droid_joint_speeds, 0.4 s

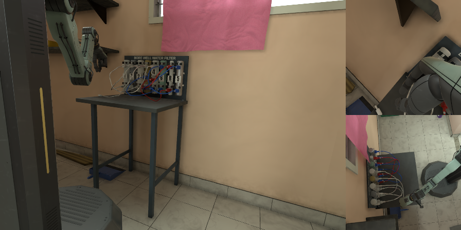R joints -23 37 113 -12 -111 13, 653 227 918, 4 4 -100, 100 5 4, 2, tips 19 41 148, 21 72 150, 8 53 89, -13 48 80. Torso joints 455. Base. Camera -565 -648 887, 95 23 -20, 24 -97 5

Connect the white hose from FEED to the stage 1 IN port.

[-0.44, 0.16, -0.88, -0.80, 0.01, 0.57, 0.98, 0.000, 0.000, 0.000, 0.000, 0.000, 0.000, 0.000, 0.000, 0.000, 0.000, 0.000, 0.000, 0.000, 0.000, 0.000, 0.000]
